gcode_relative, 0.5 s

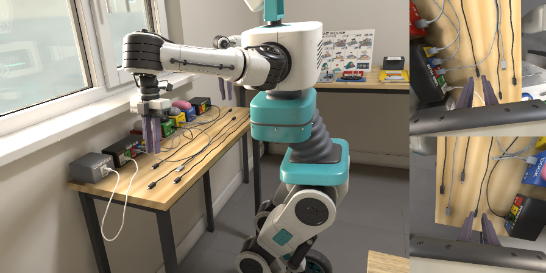R 379 -376 79, 0 -12 -99, 100 -1 0, 22. L 422 241 67, 2 12 -99, -99 13 0, 22. Base. Camera -148 1071 471, 39 -85 -36, -92 -38 -9

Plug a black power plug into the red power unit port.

T1 G91 G1 X-3.9 Y-15.4 Z-11.6 A-0.1 B0.1 C-3.4 S21.8
T2 G91 G1 X-1.1 Y-2.3 Z-2.1 A0.1 B0.0 C3.1 S21.8
